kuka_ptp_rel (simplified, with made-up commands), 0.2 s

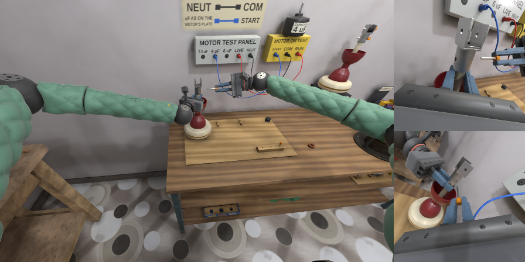R joints 73 57 -75 99 139 -35 65, 860 -191 305, 31 91 -28, 65 1 76, 12. L joints 93 28 -111 110 -11 -58 -70, 861 -90 266, 90 -42 -9, -42 -91 0, 21. Torso joints 697. Base. Head -6 41. Camera 148 -12 663, 74 -7 -67, -10 -99 0

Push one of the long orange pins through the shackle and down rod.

R: PTP_REL {A1 0.21, A2 -0.21, A3 -0.76, A4 0.07, A5 0.30, A6 0.61, A7 -0.41}
R: GRIP(0.0)
L: PTP_REL {A1 -0.35, A2 -0.04, A3 -0.09, A4 -0.14, A5 -0.44, A6 -0.04, A7 0.18}
L: GRIP(10.8)
SET_torso({t1 4.5})
